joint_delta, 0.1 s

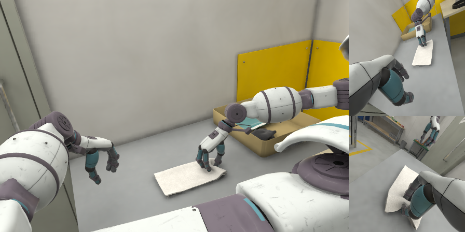R joints 104 35 -90 99 96 -45 -30, 674 61 23, 0 8 -100, 6 99 8, 18, tips 21 32 154, 29 69 155, 6 71 154. L joints 110 83 -80 100 114 -62 -45, 652 487 180, 1 0 -100, -58 82 -1, 46, tips 21 -25 153, 29 -91 154, 6 -91 154. Torso joints 407. Base. Camera -85 524 704, 83 -35 -44, -42 -90 -8

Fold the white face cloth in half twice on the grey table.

R497495499496498501500482t501504499i500500500m500496500 L500499500498501500499500t500501500m500500500 B500500500
